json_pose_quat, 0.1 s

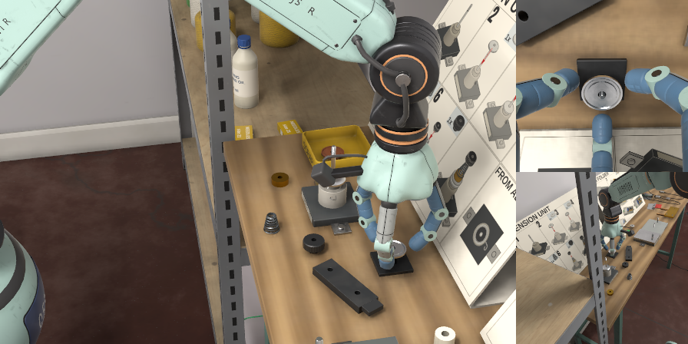R 503 -173 32, 1 0 -100, 50 86 1, 42, tips 0 -29 147, 25 15 147, -25 15 146. Camera 222 -965 703, 12 82 -56, 99 -16 -3
{"arm": {"position": [0.503, -0.173, 0.032], "rotation": [0.003, 0.261, 0.965, 0.002], "gripper": 0.042, "thumb": [0.000, -0.029, 0.147], "index": [0.025, 0.015, 0.147], "middle": [-0.025, 0.015, 0.146]}}

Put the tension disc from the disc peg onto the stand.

{"arm": {"gripper": 0.040, "thumb": [0.000, -0.026, 0.147], "index": [0.023, 0.013, 0.146], "middle": [-0.023, 0.014, 0.146]}}
